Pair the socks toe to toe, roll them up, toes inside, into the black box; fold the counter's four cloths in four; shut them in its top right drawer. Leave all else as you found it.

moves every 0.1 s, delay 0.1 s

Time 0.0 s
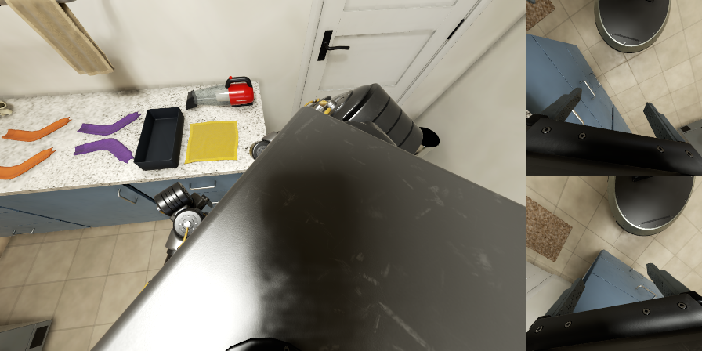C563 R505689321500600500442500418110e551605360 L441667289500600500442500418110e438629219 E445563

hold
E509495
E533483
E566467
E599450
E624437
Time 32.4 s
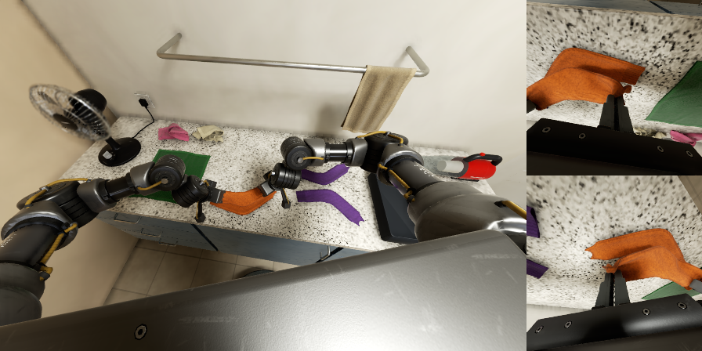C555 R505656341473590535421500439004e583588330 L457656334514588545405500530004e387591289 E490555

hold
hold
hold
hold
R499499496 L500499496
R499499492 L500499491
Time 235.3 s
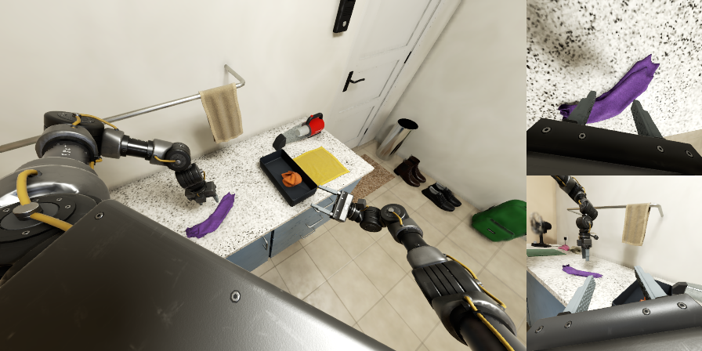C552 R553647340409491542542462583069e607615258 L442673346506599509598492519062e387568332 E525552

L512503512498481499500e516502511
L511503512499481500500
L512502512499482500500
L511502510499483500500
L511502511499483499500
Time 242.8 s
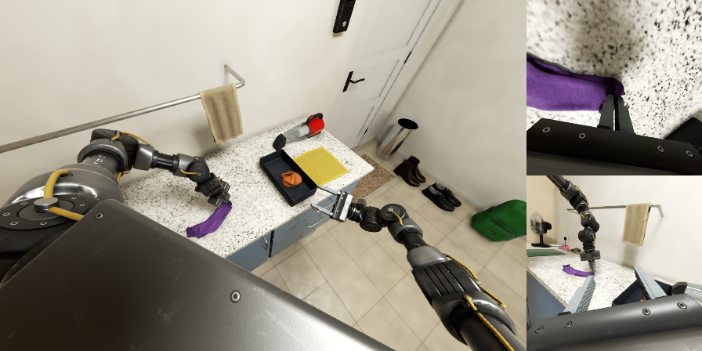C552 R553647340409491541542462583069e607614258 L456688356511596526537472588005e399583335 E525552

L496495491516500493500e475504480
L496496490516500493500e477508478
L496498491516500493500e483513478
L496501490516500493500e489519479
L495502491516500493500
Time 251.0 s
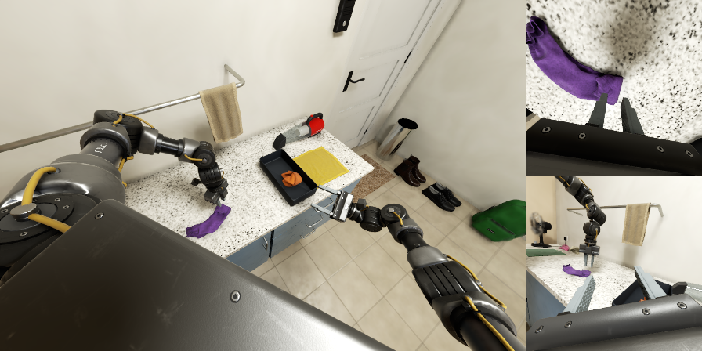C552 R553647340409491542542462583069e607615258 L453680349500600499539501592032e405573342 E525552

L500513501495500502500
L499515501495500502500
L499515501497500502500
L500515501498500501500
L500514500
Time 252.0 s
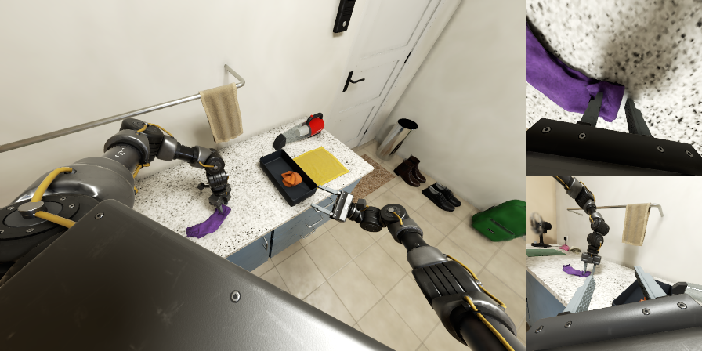C552 R553647340409491542542462583069e607615258 L453693349496599490539510592039e414581343 E525552

hold
L499501498501500500496
L499501497
L498501496500500500496
L498501496500500500496
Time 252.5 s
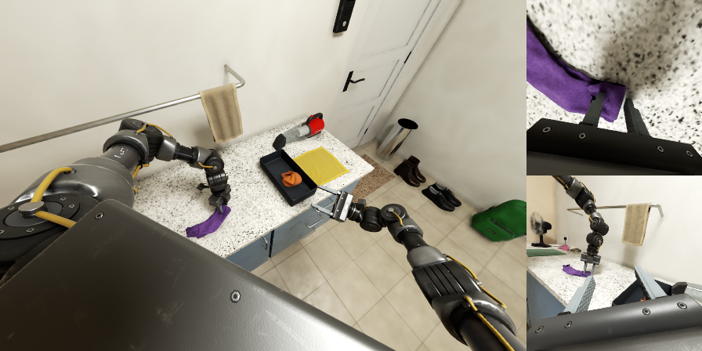C552 R553647340409491542542462583069e607615258 L453693349496600491539510592035e413581343 E525552

L498501496
L498501496500500500496
L498501496
L498501496500500500496
hold
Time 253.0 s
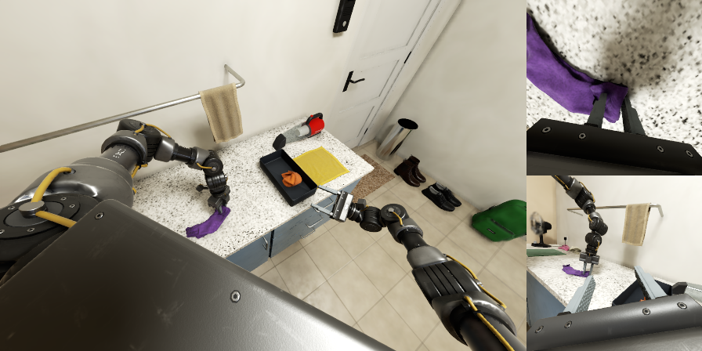C552 R553647340409491542542462583069e607615258 L452693347496599491539510592024e412581343 E525552

L499501499500500500496
hold
L500501500500500500496
L500501500500500500492
L500501500502500499493
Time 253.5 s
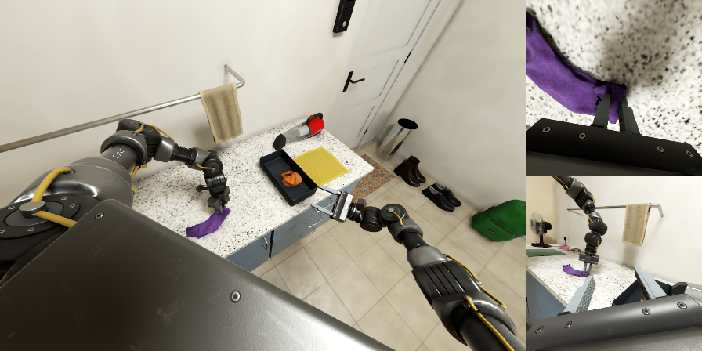C552 R553647340409491542542462583069e607615259 L452693346496599491539510591013e412581343 E525552

L499501500503500498495
L499500499503500498500
L499500499503500499497
hold
hold
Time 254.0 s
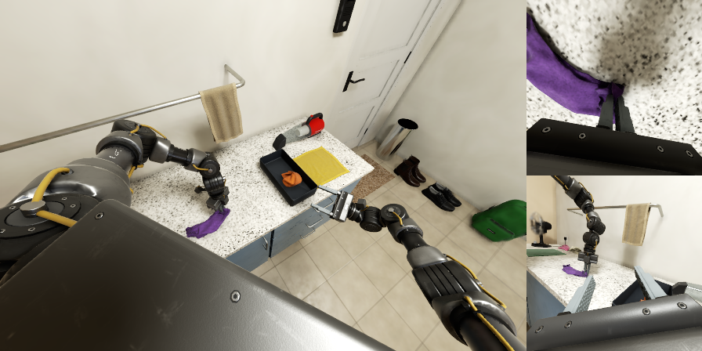C552 R553647340409491542542462583069e607615258 L452693346498600495539505592006e409581341 E525552

hold
L499497499504500498497
L499494498509500496500
L498492497511500495500
L498491497511500495500
L499491496512500494500
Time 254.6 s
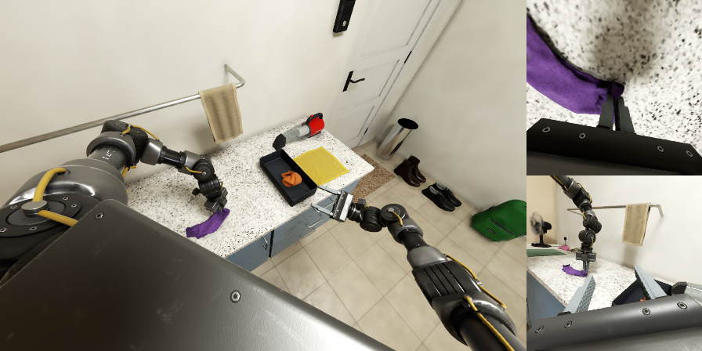C552 R553647340409491541542462583069e607615258 L451691345502600505539495592006e403579339 E525552

L499492495513500494500
L498492494514500494500
L498492493515500493500e475500482
L497493492516500492500
L497493491516500492500
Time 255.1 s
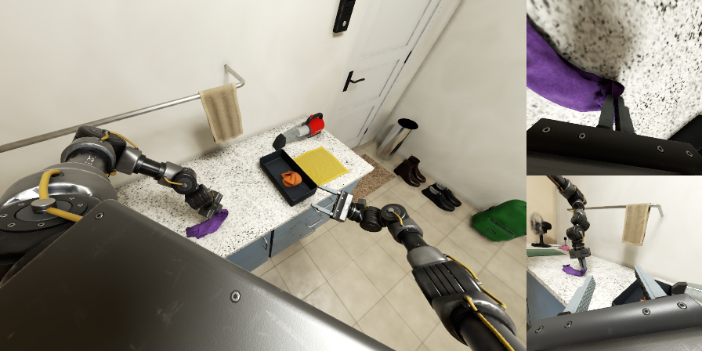C552 R553647340409491541542462583069e607615258 L450686343512595528537469587006e391579331 E525552

L496495490516500493500
L496499490516500493500e484524471
L495501491516500493500e491531471
L494502491516500493500
L495503492516500494500
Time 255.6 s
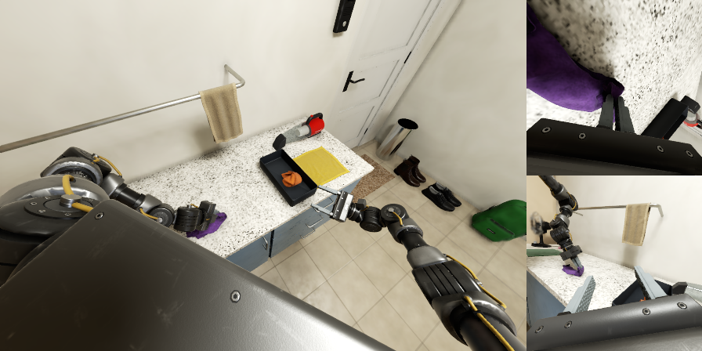C552 R553647340409491542542462583069e607615258 L448685337523582553532443576006e382588318 E525552

L496504492514500495500
L497506493511500496500
L499507494509500496500
L499508495508500496500
L498507495507500497500
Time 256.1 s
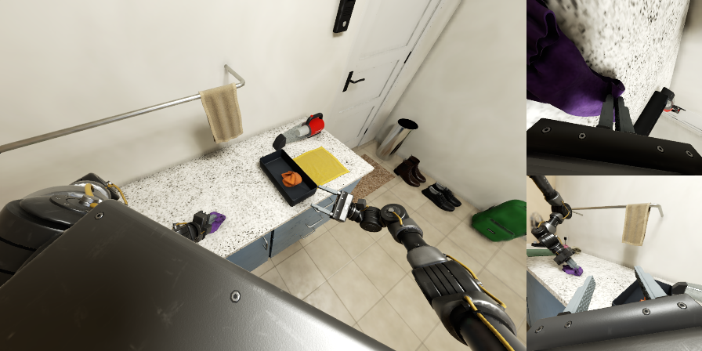C552 R553647340409491542542462583069e607615258 L446687333529567569526425561006e384602308 E525552

L499505497
hold
hold
L500500499
L500500499500500500513
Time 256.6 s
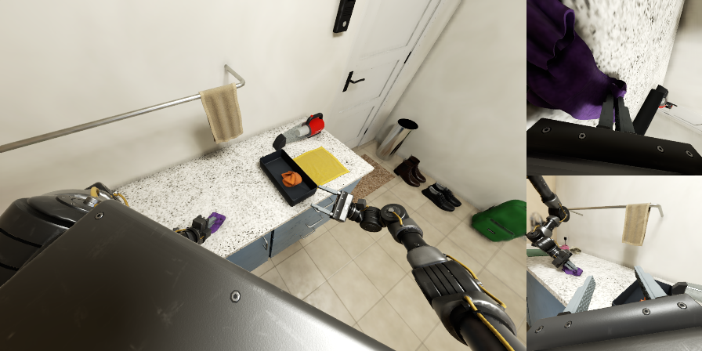C552 R553647340409491542542462583069e607615258 L446689332531562573524421557006e386606305 E525552

L499499499e497500496
L499498499e495499494
L499497498e494499494
L500497498e495499495
L500498499
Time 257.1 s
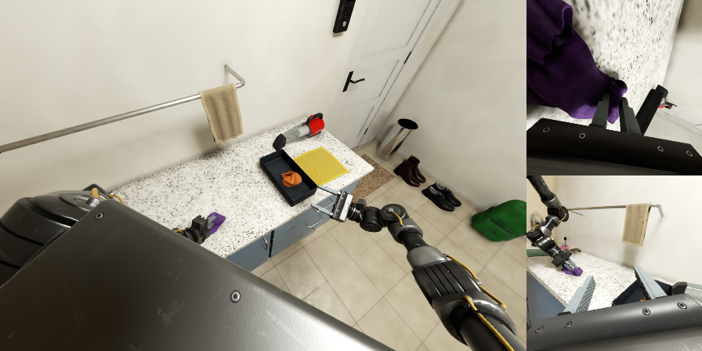C552 R553647340409491542542462583069e607615258 L445689332531562573524421557018e384606303 E525552

hold
hold
L498497495499500500500e495498494
L496494489498500501500e490496490
L494492487498500501500
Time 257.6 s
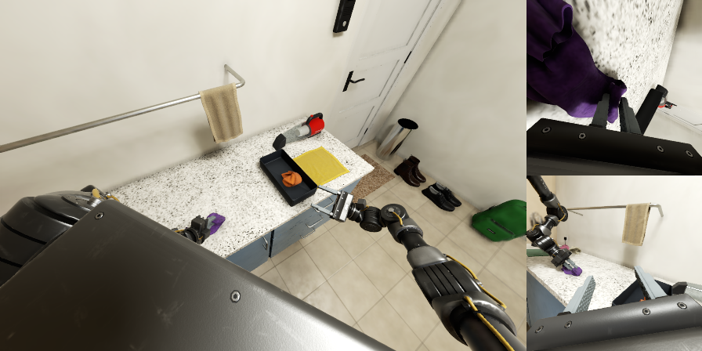C552 R553647340409491542542462583069e607615258 L445688330531562572524422557019e382605301 E525552

L495491489496500502500
L498490495492500504500
L501489501487500505500
L502488503484500506500
L502486502483501507500
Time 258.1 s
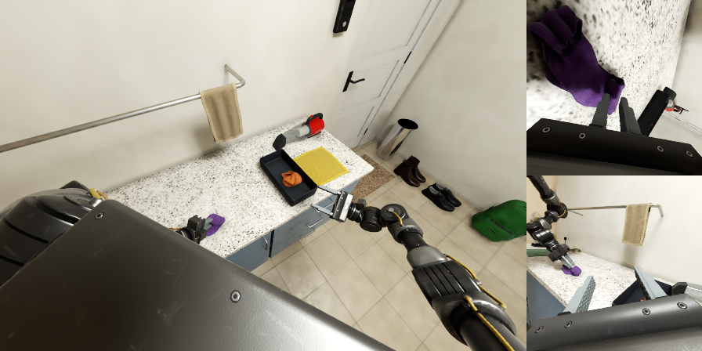C552 R553647340409491542542462583069e607615259 L443683327527572564528431566019e377598303 E525552

L502488502485501507500
L501492503487500506500
L502495504487500505500
L502497506487500505500
L502499507487500505500
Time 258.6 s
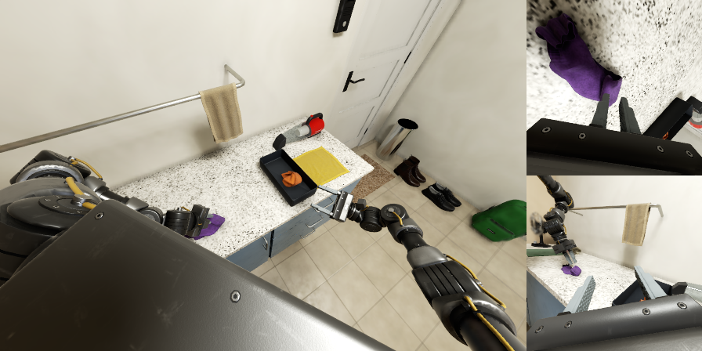C552 R553647340409491542542462583069e607615259 L445678328519588543535453581019e375581313 E525552

L501501508486500506500
L502501509485500507500
L502500509484499508500
L502499509485499508500
L502499509486499507500e526496524
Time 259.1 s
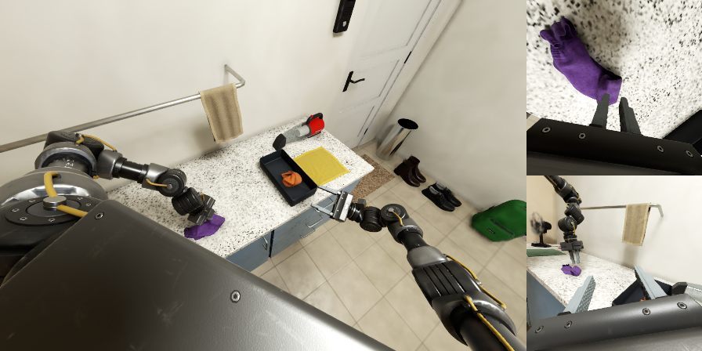C552 R553647340409491542542462583069e607615258 L446678332510598520538478590019e384577326 E525552

L502500507487500506500
L502500506489500505500
L502499503
hold
hold
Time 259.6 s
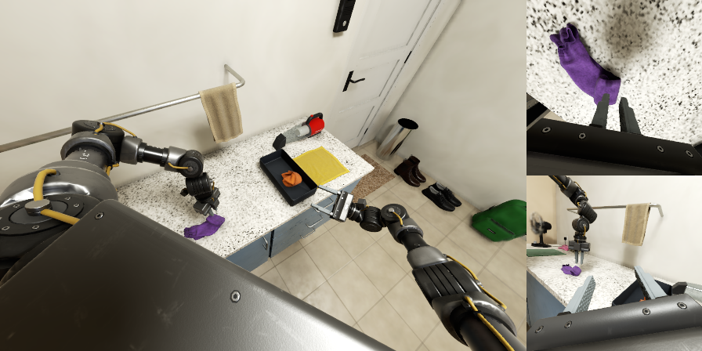C552 R553647340409491542542462583069e607615258 L447677335501600500539499592019e394575334 E525552

hold
L501505500498500501521
L503510500496500502500
L504514499494500503500
L504516499494501503500
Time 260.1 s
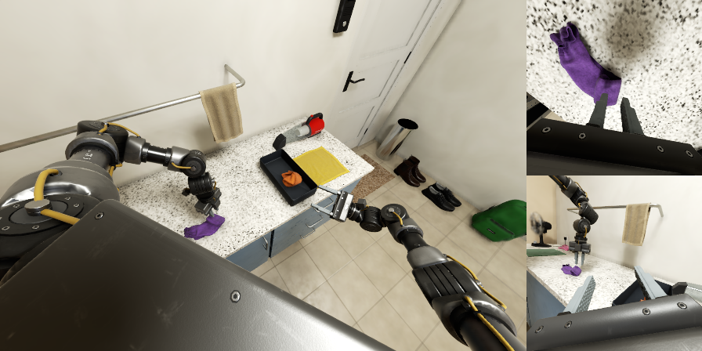C552 R553647340409491542542462583069e607615258 L448679335499600498539502592031e396577336 E525552

L504517499495501502500
L503517499496500502500
L502517499
L501517500
L500515500500500500500
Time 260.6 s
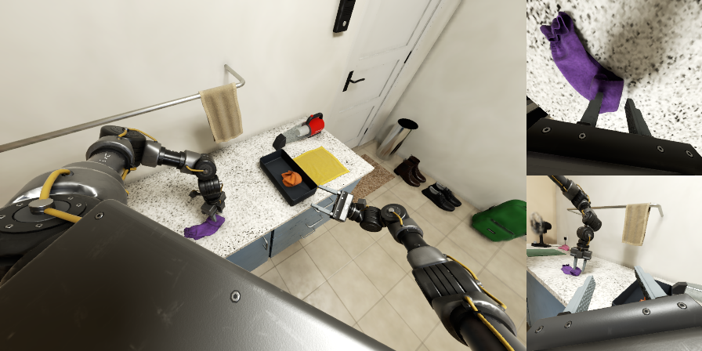C552 R553647340409491542542462583069e607615258 L449688335495599489539512591040e404583338 E525552

L500513500
L500507500
hold
hold
hold
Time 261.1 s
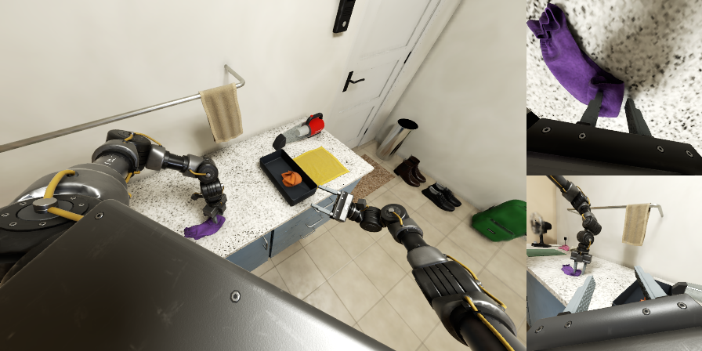C552 R553647340409491542542462583069e607615259 L449692335495599489539512591040e405585338 E525552

L499503498500500500492
L498503496
L498503496502500499500
L498503497503500499492
L498503497502500499500
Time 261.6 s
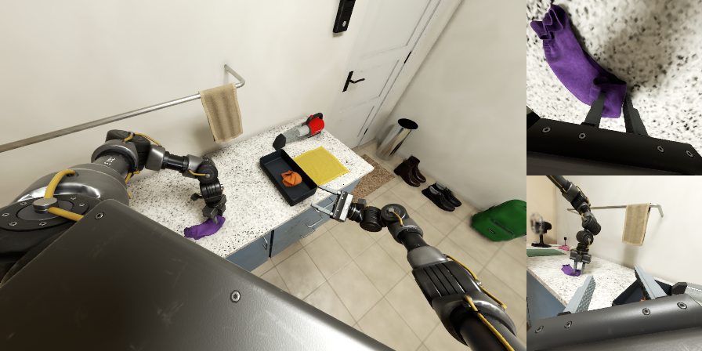C552 R553647340409491542542462583069e607615259 L449692334495599489540512591032e404585337 E525552

L499503498502500498492
L498503498503500498500
L499503499503500499492
L499503498502500499500
L499504499502500499495
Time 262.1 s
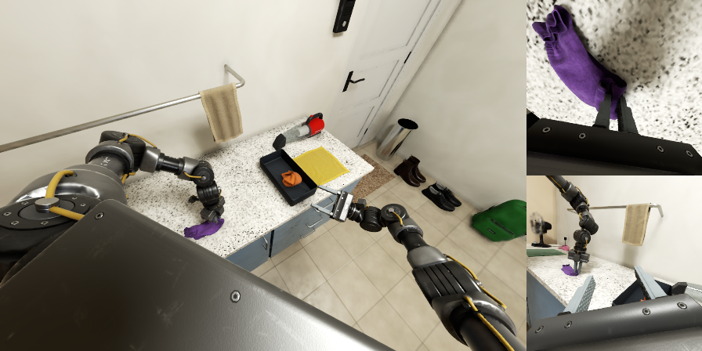C552 R553647340409491541542462583069e607615259 L448692333497600493540508591012e401585336 E525552

L499504499502500499500
L499504499501500499497
L499504500
hold
hold
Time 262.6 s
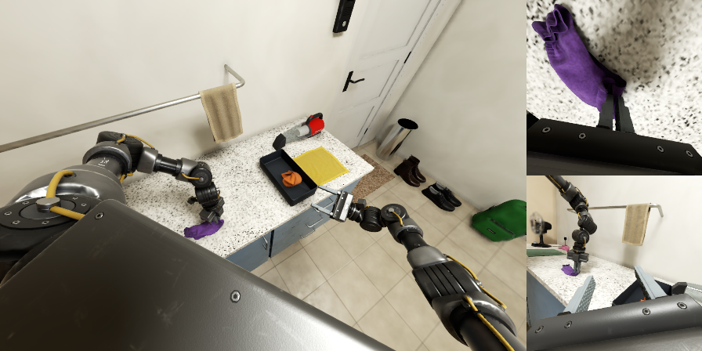C552 R553647340409491542542462583069e607615259 L448692332498600494540506591006e400585335 E525552

L499504500500500500497
L499503500501500500500
L499500499504500499500
L498497498508500497500
L498495497510500495500
L498493497511500495500
L498491497511500495500
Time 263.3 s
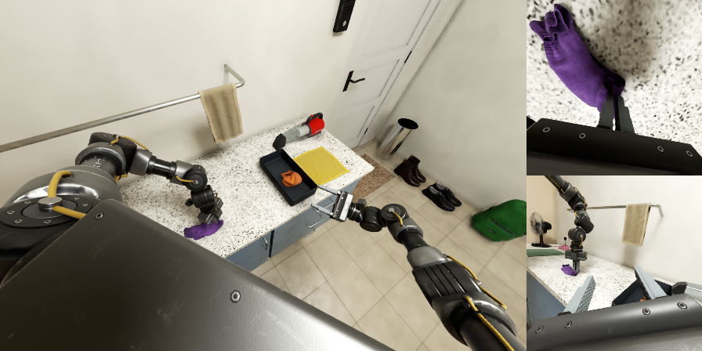C552 R553647340409491542542462583069e607615258 L448690331501600503540496591006e396584332 E525552

L498491497511501494500
L497492497510505494500
L496494496509508494500
L495495495509510494500
L494494496510510493500
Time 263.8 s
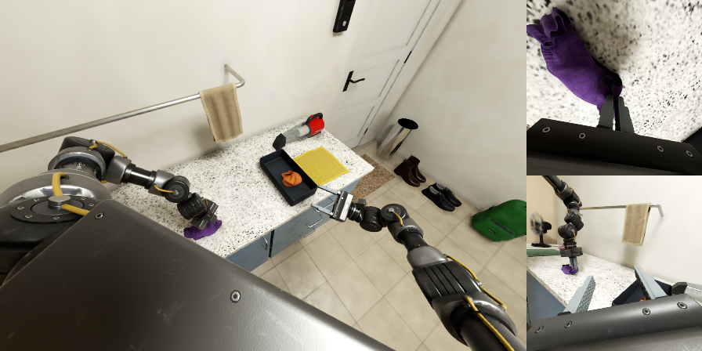C552 R553647340409491541542462583069e607615258 L446686330512597521545476586006e384582324 E525552

L494494496510511493500
L494494496511512493500
L494495496511512492500
L493496496510512492500
L494498497509512491500
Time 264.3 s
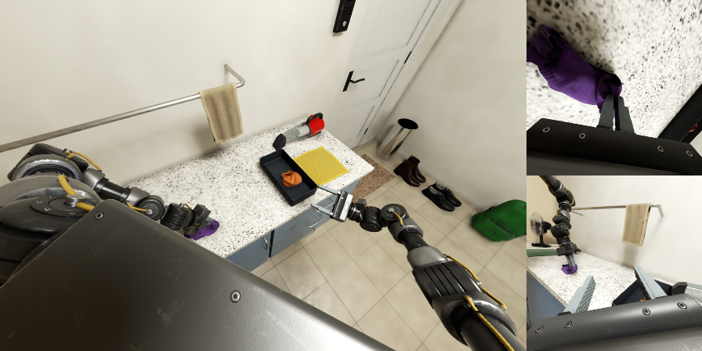C552 R553647340409491541542462583069e607615258 L443684327528590533556456570005e374579313 E525552

L494500496509512491500e494498492
L494502496508512491500
L494502496508512491500
L494501496507511492500
L494501496507510492500
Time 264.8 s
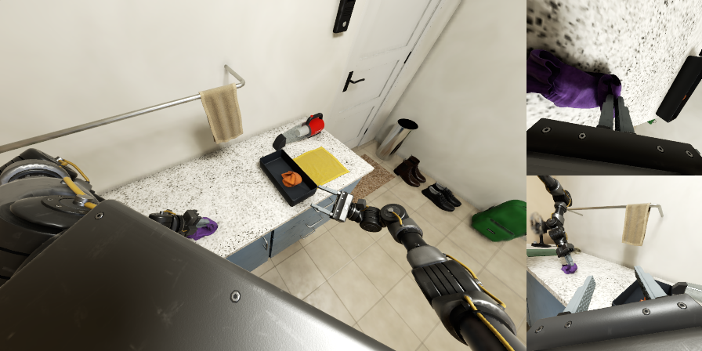C552 R553647340409491541542462583069e607615258 L440684325549578538561438549005e370578309 E525552

L495503496505509493500
L495505496504508493500
L496506497504507494500
L495508497504507494500
L495508498503506495500
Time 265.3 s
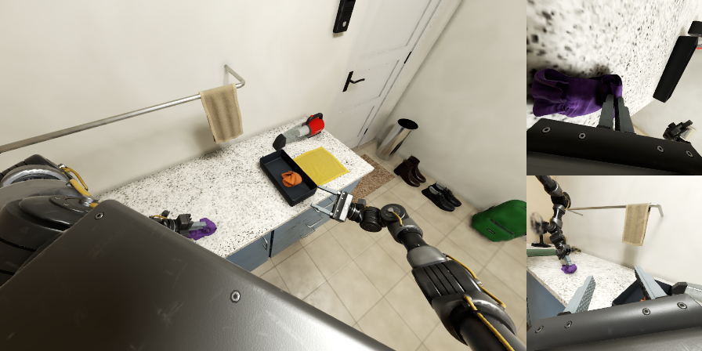C552 R553647340409491542542462583069e607615259 L437686323565567536559426533005e370581306 E525552

L496507498502505495500
L498504499501503497500
L499501500
hold
hold
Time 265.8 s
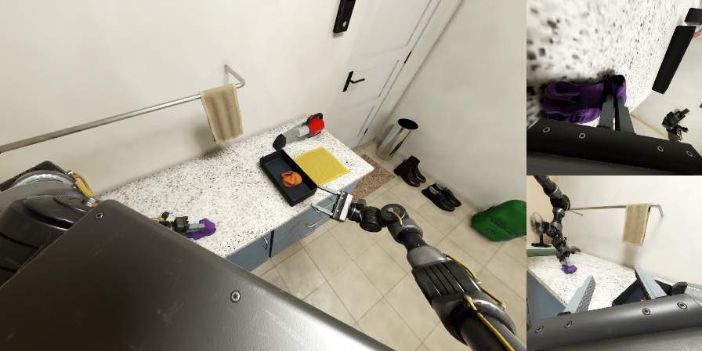C552 R553647340409491542542462583069e607615258 L435689323572561533556421526005e372585306 E525552

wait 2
L498500499
L497501498
L496501498
L496501498
L497500499
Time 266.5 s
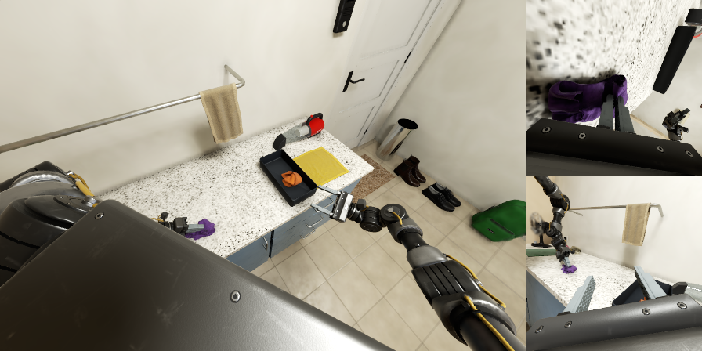C552 R553647340409491542542462583069e607615259 L434689322572562533556421526005e371585305 E525552

hold
hold
hold
L500499500501501500513
L499497499
L498497499500500500500
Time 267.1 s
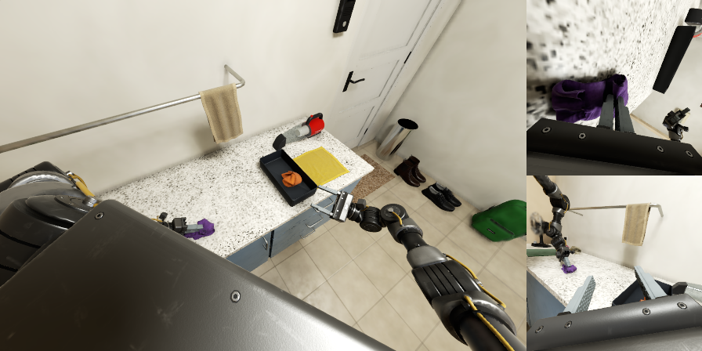C552 R553647340409491542542462583069e607615259 L433689322572561533556421525007e371585305 E525552

L498497499
hold
hold
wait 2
L495497498500500501500
L490494495499500502500
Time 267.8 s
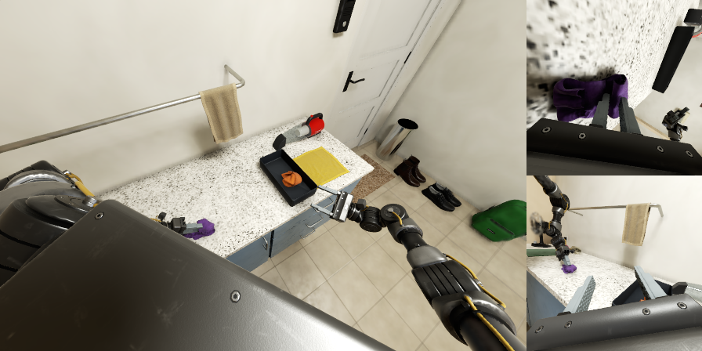C552 R553647340409491542542462583069e607615258 L433688321572562533556421526018e370584305 E525552

L488492494499500503500
L489491495498500504500
L494490498496500508500
L500489500494500512500
L503487501493500515500
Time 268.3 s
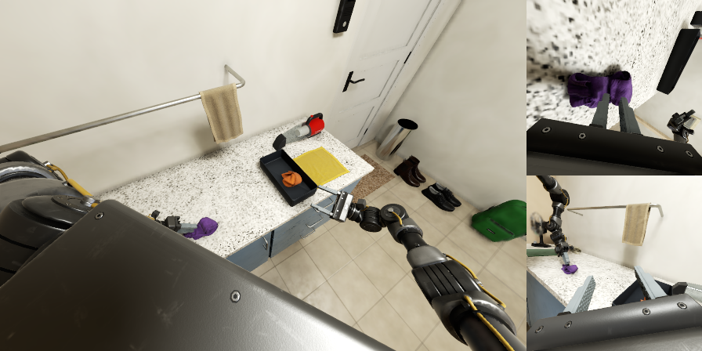C552 R553647340409491542542462583069e607615259 L428683320565570530564429529018e367576305 E525552

L503486501492500517500
L505488501492500518500
L507491502492501518500
L510496504492501517500
L512499506492500517500
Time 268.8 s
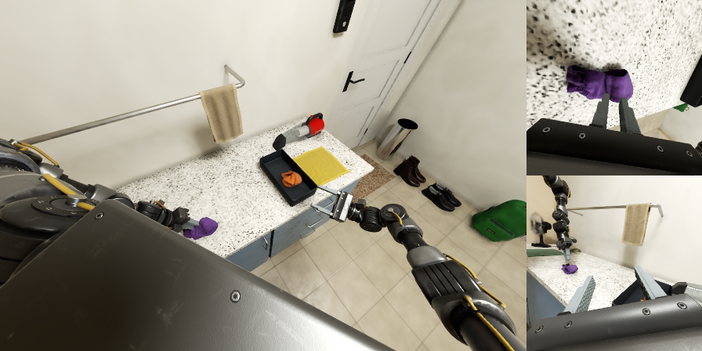C552 R553647340409491542542462583069e607615259 L431677320540590518582456537018e365564306 E525552

L513500506492500517500
L512500506493500516500
L511500506493500515500
L510500504493500514500e532515533
L510500504494499513500e535514533
